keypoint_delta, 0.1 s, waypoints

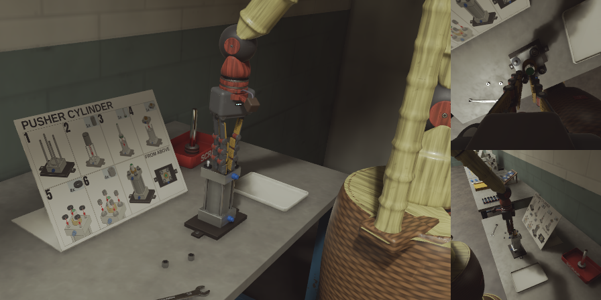R 41 460 1076, -1 100 -1, 85 1 53, 18. Base. Camera 641, 3 37 93, 100 -9 0

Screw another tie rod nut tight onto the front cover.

R498501485497500501504500506 B500500500
